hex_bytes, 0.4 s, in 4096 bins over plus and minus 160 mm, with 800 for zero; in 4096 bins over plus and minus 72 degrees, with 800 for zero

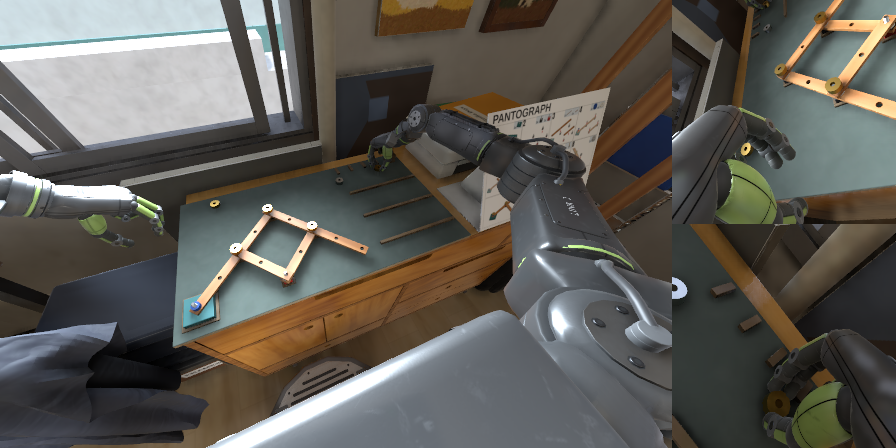R 145 472 636, 0 100 0, -68 0 74, 18, tips 15 30 125, 25 62 126, 6 64 126, -10 41 59, -21 39 53. L -396 371 268, 0 100 0, -75 0 -66, 36, tips 14 -22 124, 23 -73 126, 6 -72 125, -10 -40 66, -21 -39 60. Base. Head -21 51. Camera 503, 0 78 63, 100 0 0

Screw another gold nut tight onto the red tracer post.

AA17466EE80080177EF7C8008008008008008008008008008018067F47FA80E7F2800800800800800800A0F800800800800800800800800800800800800800800800800800800800800
